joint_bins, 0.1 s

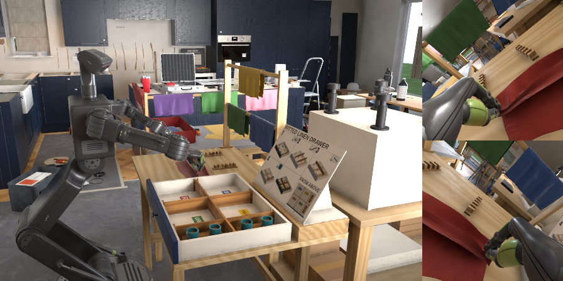R joints 73 27 -98 109 18 -84 96, 515 -53 51, 25 -2 -97, 97 -6 25, 0, tips 15 41 125, 24 48 125, 7 50 125, -10 43 56, -22 42 51. L joints 72 55 -97 115 18 -57 82, 523 203 50, 25 -2 -97, -97 6 -25, 0, tips 14 -41 125, 24 -50 126, 7 -50 125, -10 -43 56, -22 -42 51. Torso joints 374. Base. Camera -87 -1713 717, 36 89 -28, 93 -37 0

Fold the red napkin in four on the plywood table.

126 128 127 128 125 128 129 0 128 128 128 128 128 128 128 128 128 128 128 128 128 128 128 124 129 128 129 122 128 131 0 128 128 128 128 128 128 128 128 128 128 128 128 128 128 128 128 128 128 128
